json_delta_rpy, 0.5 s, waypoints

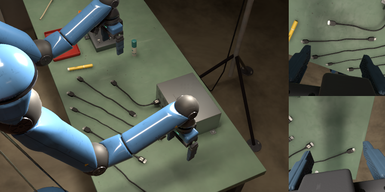R 530 -310 212, 0 0 -100, 0 -100 0, 94. L 603 208 273, 0 0 -100, 0 -100 0, 94. Base. Camera -6 -778 1335, 40 50 -77, 79 -61 1

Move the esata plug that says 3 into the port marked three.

{"base": {"forward": 30.7, "left": 16.4, "turn_left": 0.0}}
